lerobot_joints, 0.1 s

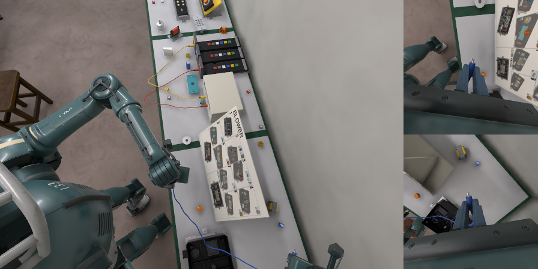R joints 118 74 -112 80 99 -89 -20, 468 -504 274, 12 6 -99, 42 -91 0, 10. L joints 97 2 -86 100 92 -99 139, 357 -62 253, 11 9 -99, 66 -75 0, 10. Torso joints 430. Base. Camera 338 -193 948, 26 24 -94, 75 -66 3
{"right_j1.pos": 117.7, "right_j2.pos": 74.3, "right_j3.pos": -111.7, "right_j4.pos": 80.4, "right_j5.pos": 99.1, "right_j6.pos": -88.8, "right_j7.pos": -19.7, "right_grip.pos": 9, "left_j1.pos": 96.7, "left_j2.pos": 2.0, "left_j3.pos": -86.2, "left_j4.pos": 99.8, "left_j5.pos": 91.9, "left_j6.pos": -98.6, "left_j7.pos": 138.7, "left_grip.pos": 9, "t1.pos": 429.9, "forward.pos": 0.0, "left.pos": 0.0, "turn_left.pos": 0.0}

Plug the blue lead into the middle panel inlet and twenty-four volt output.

{"right_j1.pos": 118.5, "right_j2.pos": 75.8, "right_j3.pos": -110.9, "right_j4.pos": 86.1, "right_j5.pos": 98.3, "right_j6.pos": -89.5, "right_j7.pos": -13.7, "right_grip.pos": 0, "left_j1.pos": 96.9, "left_j2.pos": 4.9, "left_j3.pos": -85.6, "left_j4.pos": 102.2, "left_j5.pos": 92.0, "left_j6.pos": -98.9, "left_j7.pos": 135.5, "left_grip.pos": 0, "t1.pos": 429.9, "forward.pos": 0.1, "left.pos": 0.1, "turn_left.pos": 0.0}
